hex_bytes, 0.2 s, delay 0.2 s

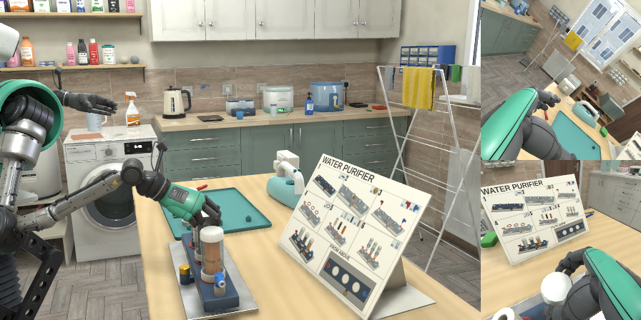R -97 412 1046, 29 78 55, 89 0 -47, 52, tips 17 10 125, 24 77 125, 5 77 125, -10 43 56, -22 42 51. L -530 204 1692, 79 27 -55, -55 -8 -83, 96, tips 15 12 123, 21 -106 124, 4 -106 125, -13 -107 122, -28 -104 102. Base. Camera 570, 0 24 97, 100 2 0

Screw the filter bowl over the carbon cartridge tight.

8217F280180866D7F854F7F380A80080080E80080E80C8008027EB84E7FF7FD829800800800800800800000800800800800800800800800800800800800800800800800800800
